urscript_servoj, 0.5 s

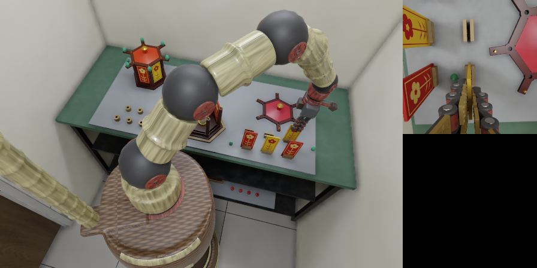R joints 69 36 31 71 0 41 -135, 264 -622 141, 0 0 -100, 91 -41 0, 5. Torso joints 344. Base. Camera -259 -82 1039, 52 -11 -84, -19 -98 2
servoj([1.2107, 0.6327, 0.5429, 1.2403, -0.0032, 0.7242, -2.3571])
rq_move(246)
set_torso([0.344])
set_base([0.000, 0.000, 0.0000])

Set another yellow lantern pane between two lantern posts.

servoj([1.2109, 0.6122, 0.5367, 1.2493, -0.0040, 0.7426, -2.3482])
rq_move(255)
set_base([0.000, 0.000, 0.0002])
